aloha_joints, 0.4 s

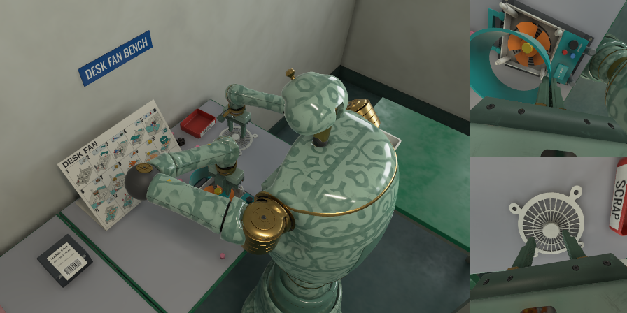R joints 53 28 -43 74 87 -120 -27, 550 -258 49, 0 -2 -100, 100 8 0, 54. L joints 105 23 -110 127 111 -86 46, 328 66 159, 0 0 -100, -99 -13 0, 3. Torso joints 330. Base. Camera -190 639 1231, 42 -50 -76, -77 -64 0
[1.826, 0.401, -1.918, 2.211, 1.929, -1.504, 0.800, 0.03, 0.924, 0.481, -0.757, 1.291, 1.520, -2.096, -0.464, 0.49, 0.330, 0.000, 0.000, 0.000]

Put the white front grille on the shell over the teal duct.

[1.700, 0.296, -1.948, 2.102, 1.804, -1.485, 0.702, 0.00, 0.923, 0.482, -0.757, 1.293, 1.521, -2.096, -0.463, 0.49, 0.330, 0.000, 0.000, 0.000]
